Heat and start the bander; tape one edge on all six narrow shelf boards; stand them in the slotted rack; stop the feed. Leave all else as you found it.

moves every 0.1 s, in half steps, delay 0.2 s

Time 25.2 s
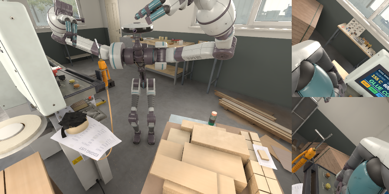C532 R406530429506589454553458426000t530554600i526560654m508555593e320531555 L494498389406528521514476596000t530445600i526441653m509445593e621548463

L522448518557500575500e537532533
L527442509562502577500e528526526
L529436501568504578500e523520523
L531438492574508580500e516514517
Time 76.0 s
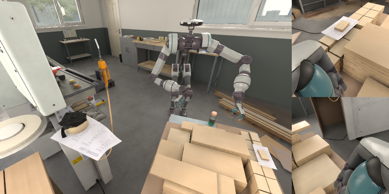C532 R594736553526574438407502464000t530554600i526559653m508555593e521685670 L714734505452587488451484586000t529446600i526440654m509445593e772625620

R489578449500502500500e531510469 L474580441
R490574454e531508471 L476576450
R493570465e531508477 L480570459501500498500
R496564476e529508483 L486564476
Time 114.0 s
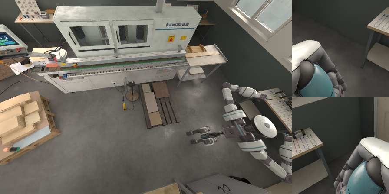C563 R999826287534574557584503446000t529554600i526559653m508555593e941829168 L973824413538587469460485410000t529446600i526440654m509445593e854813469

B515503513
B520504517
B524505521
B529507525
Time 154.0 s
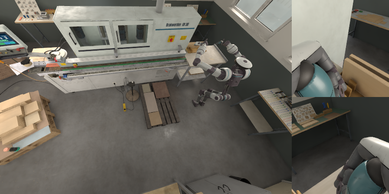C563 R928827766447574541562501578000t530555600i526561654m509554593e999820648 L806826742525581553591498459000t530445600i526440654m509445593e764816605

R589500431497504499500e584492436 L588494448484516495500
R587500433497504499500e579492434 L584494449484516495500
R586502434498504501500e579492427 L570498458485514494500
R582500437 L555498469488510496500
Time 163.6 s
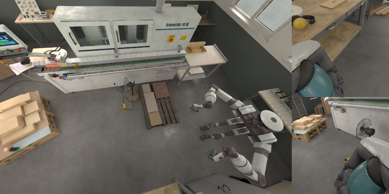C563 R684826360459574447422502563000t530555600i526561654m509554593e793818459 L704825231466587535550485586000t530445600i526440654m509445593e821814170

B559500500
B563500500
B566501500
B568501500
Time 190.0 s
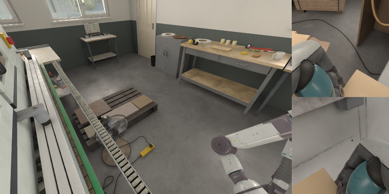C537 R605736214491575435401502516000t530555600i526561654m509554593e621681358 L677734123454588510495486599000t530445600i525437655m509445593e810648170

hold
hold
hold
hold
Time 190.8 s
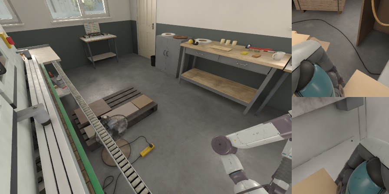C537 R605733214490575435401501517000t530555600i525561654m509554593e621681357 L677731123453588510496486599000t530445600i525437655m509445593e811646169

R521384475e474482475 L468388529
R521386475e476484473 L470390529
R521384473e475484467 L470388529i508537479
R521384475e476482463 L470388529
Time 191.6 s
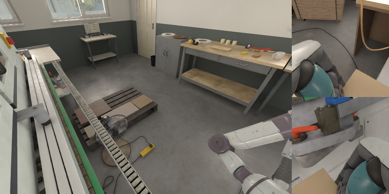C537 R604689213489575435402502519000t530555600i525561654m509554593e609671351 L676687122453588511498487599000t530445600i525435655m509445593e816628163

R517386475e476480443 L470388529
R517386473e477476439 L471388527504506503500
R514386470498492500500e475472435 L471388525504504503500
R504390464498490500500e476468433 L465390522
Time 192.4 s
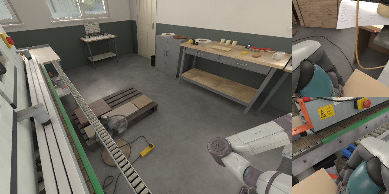C537 R599645208490575435402502517000t530555600i525562654m509554593e598658333 L672643119453588510495486599000t530445600i525434656m509445593e808615156

R432508414e498490455 L384510465i508539480
R432508414e500490453 L383510462
R435510413e501492449 L385510463
R435512413e504492446 L385510463
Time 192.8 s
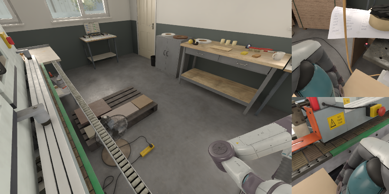C537 R579643193491576435401503516000t530555600i526561654m509554593e596654326 L653641105453588511496485599000t530445600i525434655m509445593e788615153

R435514413e504490442 L387514459
R437516413e506490442 L390518458
R446520419e506492444 L401520464
R456520427e507492448 L412518470i508538479
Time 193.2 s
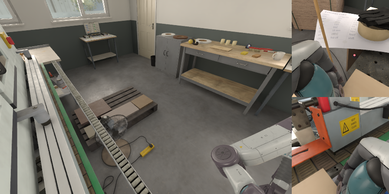C537 R563646182491576435401503516000t530555600i526559653m509554593e596651317 L638644093453588512496484599000t530445600i525435655m509445593e767615153

R472520442 L430520483i508538479
R487520457i507469482 L449516491
R494514479 L484508487
R495504495i506471484 L512496478
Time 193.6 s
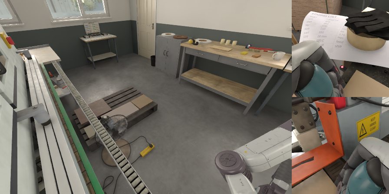C537 R550651172492575435401503516000t530555600i526557652m509554593e596650310 L626649082453588512496484599000t530445600i526440654m509445593e753614156

R500498502i506475485 L521470486i506529481e518484493
R499498504i505478487 L517450505e522476490
Rt500502499 L510456547i500503499e534488490
Ri504485491 L500484589i498491506e542508493
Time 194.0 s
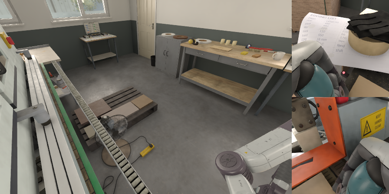C537 R548652172493575434401503514000t529551601i528545648m509554593e596650311 L628646078452587513498485599000t529448601i529459644m509445593e755612155

Rt500502500i500501500 L492500612i498489506
L487506618
Ri499506502 L481516616i499497501
Rt500502499i499505502 L472524607e497520506
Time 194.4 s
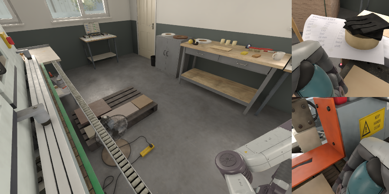C537 R548652172493574434401503514000t529552601i528549649m509554593e596650312 L628642096452587512498486599000t529448601i527444652m509445593e763615154

R500500500i499505502 L465536581i500498501e482518507
Ri499505502 L457536547i500498501e468514508
L447528502e447508511
Ri499503502 L437510464e431494512
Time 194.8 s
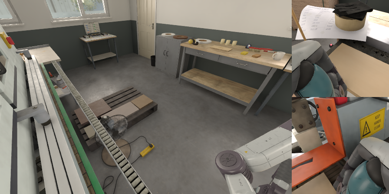C537 R548652172493574434401503514000t529554600i526556652m509554593e596650312 L623648115452587512498485599000t530446600i526441653m509445593e760619155

Ri500500501 L436502450e426486513
Ri500501500 L445504455e432488514
Ri500498499 L467502472e460490509
R506500501i500501500 L485502483e483496505
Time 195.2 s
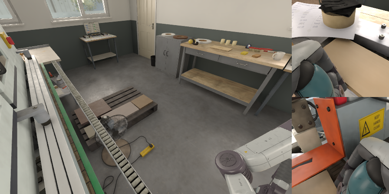C537 R548652172493575434401503514000t529554600i526561654m509554593e596650312 L610650110453587513499484599000t530446600i526443653m509445593e746617158

R523502520i500502501 L498502487i499495502
R545500535e497512538 L504502489
R559502511i500499500e504512511 L509502485i498492503
R563500467i501494498e514508466 L514500480i498491503
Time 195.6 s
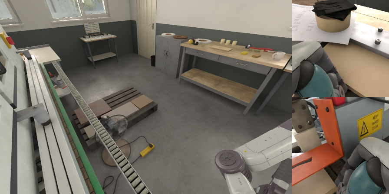C537 R551652175493574434401503514000t529554600i525565655m509554593e596651316 L608650107452587513499484599000t529447600i527446652m509445593e744617158

R559504421i501495498e524504425 L533502455i498491503
R549508399i500497499e527498405 L555504431i498491503
R544506392e530492400 L570502415
R545504400e533490406 L574500416i498490503
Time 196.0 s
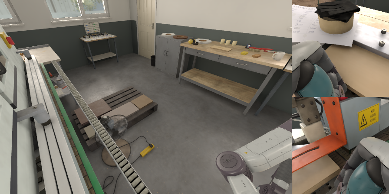C537 R564652167493574433401503514000t529554600i526559653m509554593e600652304 L613650102452587513499485599000t530446600i526444652m509445593e749616157

R533502431e526494434 L577498421i498489503
R519502463i500501500e515496464 L570500429
R503502484t501501500i499504502 L526502438
Ri499506502 L481502450
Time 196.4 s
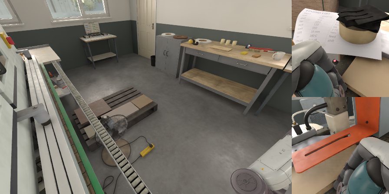C537 R572652150493575434401503514000t529554600i527555652m509554593e605651290 L628649086452587513499485599000t530446600i525438654m509445593e758615155

L469502472
Ri499506502 L484502489
Ri499506502 Li499496501
Ri499507502
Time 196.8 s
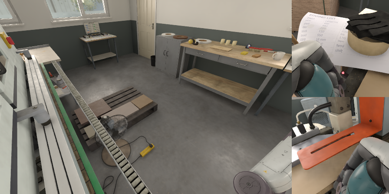C537 R573652149493575434401503513000t530553600i527555652m509554593e606651289 L626649077452587513499484599000t530446600i525438654m509445593e751613156

Ri499508503 Li499497501
Li499499500
L496506497
Ri498509503 Li499499500
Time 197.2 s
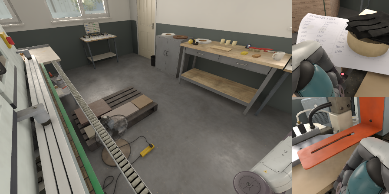C537 R573652149493575434401503513000t530553600i526556652m509554593e606651289 L627649077452587513498485599000t530445600i525436655m509445593e752613156

Ri498510503 L496508497i500504499
Ri498511503
Ri498512504
Li500499500
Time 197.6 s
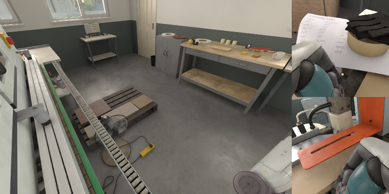C537 R573652149493574434401503513000t530554600i526556652m509554593e606651289 L626649077452587512498485599000t530445600i526439654m509445593e751614156

Ri498513504 Li500499500
hold
L486504512
Ri498514504 L468504531i499498501
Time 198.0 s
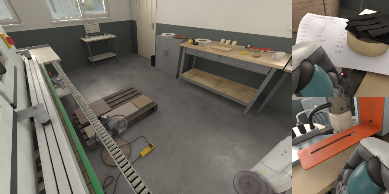C537 R573652149493574434401503514000t530555600i526556652m509554593e606651289 L626650077452587512498485599000t530446600i526440654m509445593e751614156

Ri498515504 L450504552e479500504
Ri497516504 L440504564e474500508
Ri498513504 L432508573e466504510
Ri497517504 L420512581i501509498e457508514
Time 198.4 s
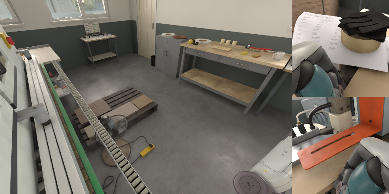C537 R573652149493575434401502514000t530555600i526558652m509554593e606651289 L621649083452587512498485599000t530446600i525433656m509445593e749614157

R487508494i499507503 L423512579i501511497e455506514
Ri499506502 L422512581i502513496e452508518
Ri499504502 L423512579i502514496e450506519
Ri499504501 L430512573i502513496e454504518
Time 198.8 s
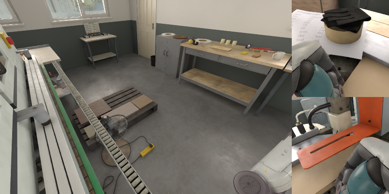C537 R573652149493575434401502514000t530555600i526560653m509554593e606651289 L609649098452587511497486599000t530445600i524431656m509445593e741615159

Ri499508503 L464506563i502512496e484506507
Ri499507503 L508502554e528512493
Ri499507503 L554494548i502511496e569514480
Ri499505502 L585486546e594512472
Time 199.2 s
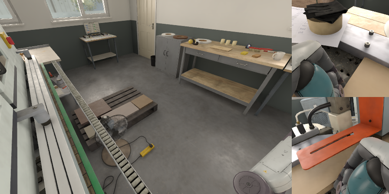C537 R573652149493575434401503514000t530555600i527555651m509554593e606651289 L600649111452587512498485599000t530445600i526440654m509445593e738616160

R507496507i500503501 L602480543i500499500e607508473
R523492529i500502501 L607484538e610506477
R541484554 L610480532e611502484
R557478577i499500501 L612478531i500499501e610496487
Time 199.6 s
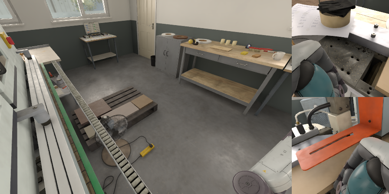C537 R574652150493574434401503514000t530555600i526558652m509554593e605652291 L617647121452587511498486599000t530446600i527445652m509445593e759618155

R565474589i499501501 L615480527e611492492
R566480593i499502501 L616484523e613492496
R562480593 L613500516i499498501e615494503
R562482595 L610520510502502498500
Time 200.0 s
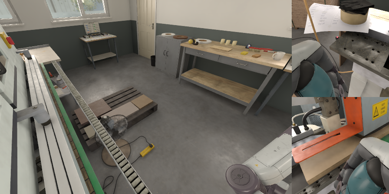C537 R587646168492574433401502514000t530555600i526560654m509554593e603656303 L643642127451587512498486599000t530446600i526441653m509445593e782617153

R562490593e496516558 L603546503
R564506593e497518558 L591568494502504498500
R564530585502502500500e505526560 L575584487
R560556572e516536558 L562596481502504500500
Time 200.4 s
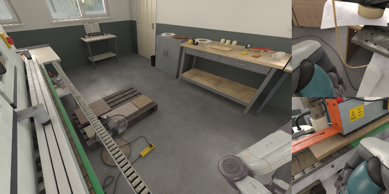C537 R599644184492574433401502514000t530555600i526561654m509554593e602660315 L662648129452587512499485599000t530446600i526440654m509445593e804619156

R553580556502504498500e523540555 L555600477500506500500
R547596541502504498500e527542552 L553604477
R541602532e532542548 L551600477500504500500
R538606527500504500500e532542547 L553600477500504500500
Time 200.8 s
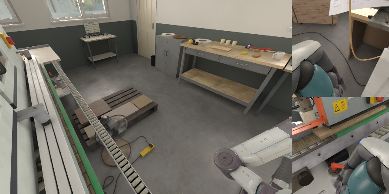C537 R611656198491574433401503516000t530555600i526561654m509554593e606668326 L674668125453587514502485599000t530446600i526440654m509445593e817623161

R538606525500506500500e535540543 L553600477500504500500
R538606523e536538539 L553602479500504500500
R538604523502504500500e536534539 L553600477500504500500
R538608525502504500500e536534537 L553602477500504500500
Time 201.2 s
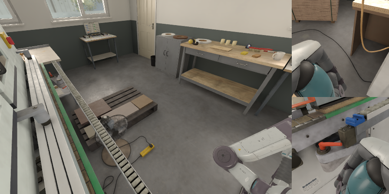C537 R619677204489574434402502519000t530555600i526561654m509554593e613676336 L685689120453587516505485599000t530446600i526440654m509445593e825626165

R538604523500504500500e538532535 L551598479
R538606525500504498500e538532535 L552602481500504500500
R536604523500504500500e539530531 L553598477
R536604525500504500500e539528530 L553602477500504500500
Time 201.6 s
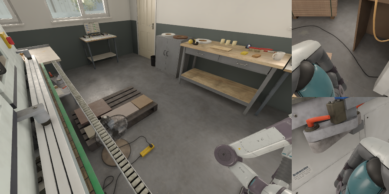C537 R627700209487574435402502522000t530555600i526561654m509554593e621683343 L696710116454587518508484598000t530446600i526440654m509445593e830629169

R538606523500504500500e540528526 L551600479
R538604523500504500500e540526524 L551596479500504502500
R536602523500504500500e541526520 L544582482
R536600525500504500500e540524517 L533564486498502500500
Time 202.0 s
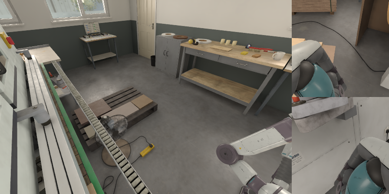C537 R634721214485574435403502525000t530555600i526561654m509554593e629689349 L706730111454587519511484598000t530446600i526440654m509445593e831634171

R531588522500504500500e534520512 L520538491
R524566514e527516507 L509516497
R513538508500502500500e518508503 L502502498
R507518505e508504501
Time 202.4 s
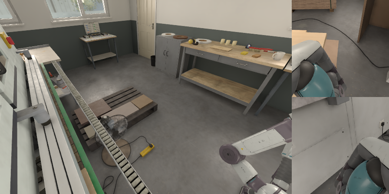C537 R642742219483574435404502527000t530555600i526561654m509554593e637693351 L712742108454587519513485598000t530446600i526440654m509445593e830637172

hold
hold
hold
hold
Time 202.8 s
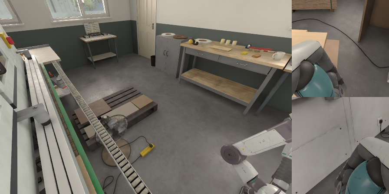C537 R643744219483574435404502528000t530555600i526561654m509554593e638694352 L712742108454587519512485598000t530446600i526440654m509445593e830637172

hold
L502496500
hold
L502498500
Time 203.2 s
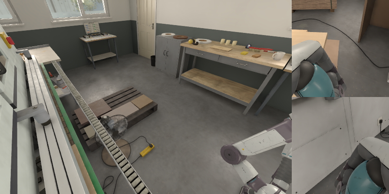C537 R642744219483574435404502528000t530555600i526561654m509554593e638694352 L712742108454587519512485598000t530446600i526440654m509445593e830637172

hold
hold
hold
hold
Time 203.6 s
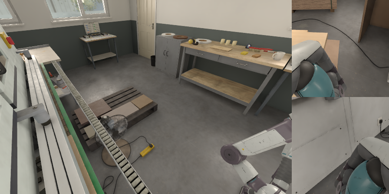C537 R642744219483574435404502528000t530555600i526561654m509554593e637694352 L713742108454587519512485598000t530446600i526440654m509445593e831637172

B498502502
B495506506
B491511511
B487515515
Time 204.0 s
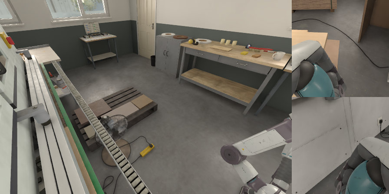C537 R643744219483574435404502528000t530555600i526561654m509554593e638694351 L714742108455587519512485598000t530446600i526440654m509445593e833637173

B483519519
B479522523
B476525527
B474528530
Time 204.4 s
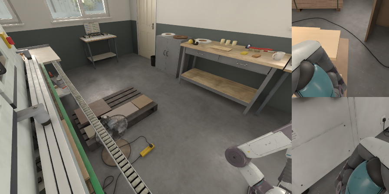C537 R657744214486574435403502523000t530555600i526561654m509554593e647694345 L733742107454587517507485599000t530446600i526440654m509445593e850637178

B472531532
B469534535
B467535537
B465537539
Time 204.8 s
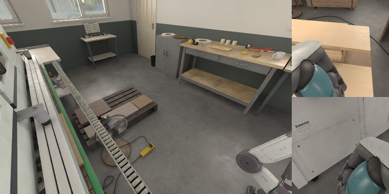C537 R687744207493575434401502513000t530555600i526561654m509554593e662694337 L773742108452587512497485599000t530446600i526440654m509445593e880637189

B464538540
B464539541
B464539541
B464538541
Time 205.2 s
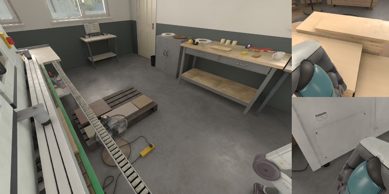C537 R717744202499574433400502503000t530555600i526561654m509554593e682694328 L813742113451587507488485598000t530446600i526440654m509445593e916637206

B464538540
B465537539
B466536537
B468533535
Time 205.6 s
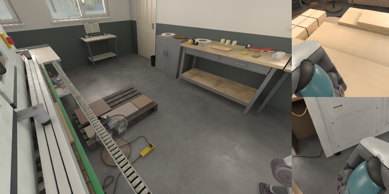C537 R753744201507574434400502492000t530555600i526561654m509554593e703694322 L859742123451587501476485596000t530446600i526440654m509445593e949637228

B471531533
B474529531
L498500500 B476526527
B479523523
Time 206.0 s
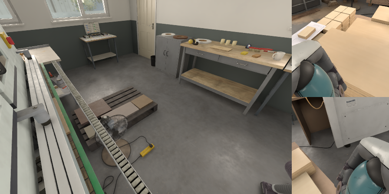C537 R784744204514574435402502482000t530555600i526561654m509554593e722694319 L897742136451587496467485593000t530446600i526440654m509445593e976637249

B483519520
B486515516
B490511512
B494507507
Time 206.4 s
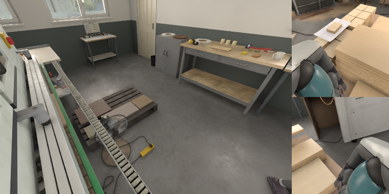C537 R804744207518574436403502475000t530555600i526561654m509554593e733694318 L921742147451587493461485591000t530446600i526440654m509445593e991637263

hold
hold
hold
hold
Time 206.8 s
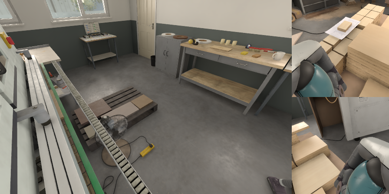C537 R809744208519574436404502473000t530555600i526561654m509554593e735694318 L927742150451587492459485590000t530446600i526440654m509445593e994637266

hold
hold
hold
hold
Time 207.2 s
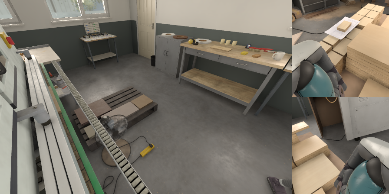C537 R809744208519574436404502473000t530555600i526561654m509554593e735694318 L927742150451587492459485590000t530446600i526440654m509445593e994637266

hold
hold
hold
hold
